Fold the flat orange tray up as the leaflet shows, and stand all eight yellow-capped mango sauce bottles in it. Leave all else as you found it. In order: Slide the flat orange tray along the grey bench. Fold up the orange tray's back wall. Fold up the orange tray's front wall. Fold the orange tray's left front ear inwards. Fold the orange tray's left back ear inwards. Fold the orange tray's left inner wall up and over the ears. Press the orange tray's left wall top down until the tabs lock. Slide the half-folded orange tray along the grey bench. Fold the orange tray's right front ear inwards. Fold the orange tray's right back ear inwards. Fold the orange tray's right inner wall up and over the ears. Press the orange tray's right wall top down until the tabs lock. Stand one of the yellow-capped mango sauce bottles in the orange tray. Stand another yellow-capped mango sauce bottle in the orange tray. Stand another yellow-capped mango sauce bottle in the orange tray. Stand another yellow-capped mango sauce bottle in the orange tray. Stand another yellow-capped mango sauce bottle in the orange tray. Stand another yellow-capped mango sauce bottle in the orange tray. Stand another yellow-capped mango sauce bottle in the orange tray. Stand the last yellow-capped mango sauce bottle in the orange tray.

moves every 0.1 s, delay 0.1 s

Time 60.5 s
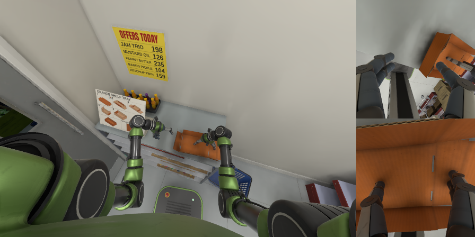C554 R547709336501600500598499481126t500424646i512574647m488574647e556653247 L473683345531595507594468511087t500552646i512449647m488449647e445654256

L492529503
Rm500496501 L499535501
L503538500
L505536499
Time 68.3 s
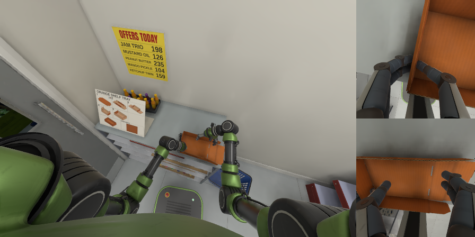C554 R546693339488599503597512480105t500439646i512560647m488561647e557653249 L500706333500594535598507482005t500509643i512488645m488486644e440654241

R485491506501500507500i500495500m500496500
R483494507501500507500t500505500i500495500m500496500
R482496506501500506500t500505500i500495500m500496500 Lt500497500i500505499m500503499
R482497506501500506500t500505500i500495500m500496500
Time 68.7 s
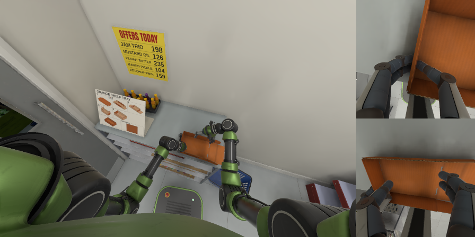C554 R541690341480598504596521480094t500444646i512554647m488557647e557652251 L500707333500593535598507482004t500509643i512489645m488486645e440654241

R482498506502500506500t500505500i500495500m500496500 Lm500504499
R481498506502500506500t500505500i500495500m500496500 Lt500496499i500506498
R481498506502500506500t500505500i500495500m500496500
R482498506501500505500t500505500i500495500m500496500
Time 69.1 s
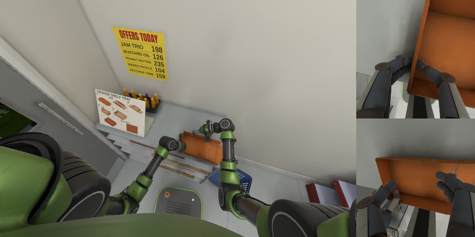C554 R534689344473596506594528481083t500450646i512548647m488552647e557652252 L500707333500593535598507482003t500508644i512489645m488487645e440654241

R482498506501501506500t500505500i500495500m500496500
R482498506501500506500t500505500i500495500m500496500
R482498505502500506500t500505500i500495500m500495500 Lt500496499m500505499
R482498505502500505500t500505500i500495500m500495500
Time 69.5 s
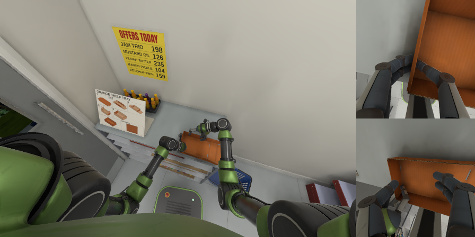C554 R528689346466594507592534481072t500456646i512543647m488548647e556652253 L500707333500594535598507482003t500508644i512489645m488487645e440654241

R482497505502500506500t500505500i500495500m500495500
R482498506501500506500t500505500i500495500m500495500
R482498506501500506500t500505500i500495500m500495500
R482498506501500505500t500505500i500495500m500495500
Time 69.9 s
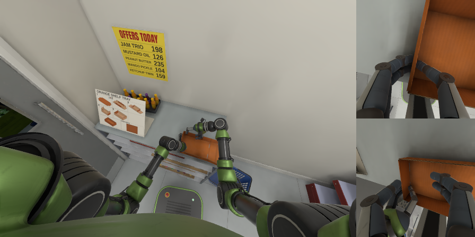C554 R521688348460591508589541482061t500462646i512537647m488542647e556652254 L500707333500593535598507482002t500508644i512490645m488487645e440654241

R482497506501501506500t500505500i500495500m500495500
R482498506501500506500t500505500i500495500m500495500 Li500506499m500506498
R482498506502500506500t500505500i500495500m500495500
R482498506502500506500t500505500i500495500m500495500
